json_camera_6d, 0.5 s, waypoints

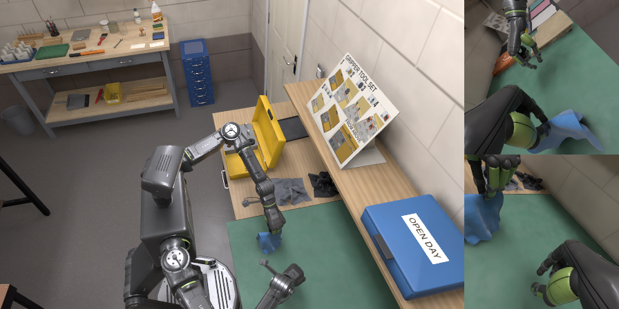R 231 511 1266, -4 60 80, 76 -50 42, 4, tips 15 33 125, 16 62 126, 6 44 74, -10 41 66, -21 39 60. L 180 352 1389, 6 68 73, -40 -65 65, 0, tips 16 -40 123, 17 -55 124, 7 -45 63, -10 -43 56, -22 -41 51. Base. Camera 1397, -6 -68 -73
{"right": {"position": [0.231, 0.511, 1.266], "rotation": [-0.653, -0.622, 0.432, 0.756, -0.505, 0.417], "gripper": 0.004, "thumb": [0.015, 0.033, 0.125], "index": [0.016, 0.062, 0.126], "middle": [0.006, 0.044, 0.074], "ring": [-0.010, 0.041, 0.066], "little": [-0.021, 0.039, 0.060]}, "left": {"position": [0.180, 0.352, 1.389], "rotation": [-0.916, 0.330, -0.229, -0.396, -0.652, 0.647], "gripper": 0.000, "thumb": [0.016, -0.040, 0.123], "index": [0.017, -0.055, 0.124], "middle": [0.007, -0.045, 0.063], "ring": [-0.010, -0.043, 0.056], "little": [-0.022, -0.041, 0.051]}, "base": [0.000, 0.000, 0.000]}

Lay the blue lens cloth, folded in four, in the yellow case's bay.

{"right": {"position": [0.231, 0.512, 1.266], "rotation": [-0.653, -0.621, 0.432, 0.756, -0.505, 0.416], "gripper": 0.005, "thumb": [0.015, 0.033, 0.125], "index": [0.015, 0.061, 0.126], "middle": [0.006, 0.044, 0.075], "ring": [-0.010, 0.040, 0.067], "little": [-0.021, 0.039, 0.060]}, "left": {"position": [0.176, 0.321, 1.382], "rotation": [-0.885, 0.376, -0.275, -0.462, -0.626, 0.628], "gripper": 0.000, "thumb": [0.017, -0.050, 0.119], "index": [0.018, -0.045, 0.120], "middle": [0.007, -0.045, 0.063], "ring": [-0.010, -0.043, 0.056], "little": [-0.021, -0.041, 0.051]}, "base": [0.000, 0.000, 0.000]}
